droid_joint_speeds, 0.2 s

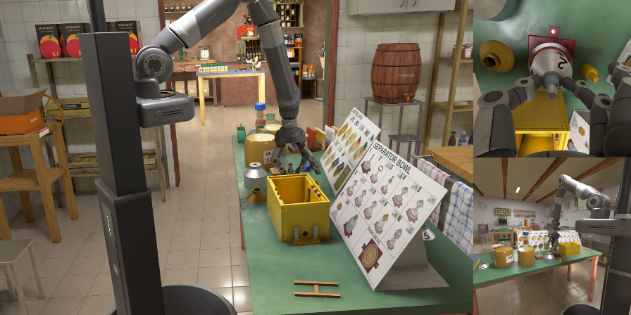R joints 21 48 -5 116 11 16 -14, 493 -202 110, 3 -2 -100, 88 -47 4, 31, tips 0 -29 175, 30 96 176, 0 26 178, -30 95 176. Torso joints 922. Base. Camera -428 -1214 629, 52 79 -32, 82 -56 -4

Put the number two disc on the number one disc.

[0.04, 0.21, 0.06, -0.08, 0.05, -0.17, 0.03, 0.89, 0.000, 0.000, 0.000, 0.000, 0.000, 0.000, 0.000, 0.000, 0.000, 0.000, 0.000, 0.000, 0.000, 0.000, 0.000, 0.00]
